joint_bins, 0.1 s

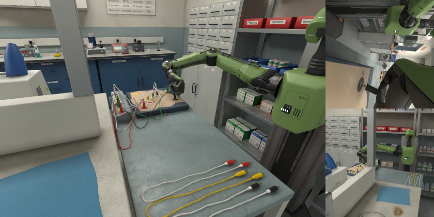R joints -23 107 69 92 6, 448 -434 68, 67 52 -53, -58 81 7, 0, tips 17 36 106, 19 53 107, 7 45 63, -11 43 56. Torso joints 470. Base. Camera 912 288 411, -43 -79 -45, -88 47 1

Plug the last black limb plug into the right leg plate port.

128 128 128 129 128 1 129 129 127 129 127 127 128 128 128 128 128 128 128 128 128 128
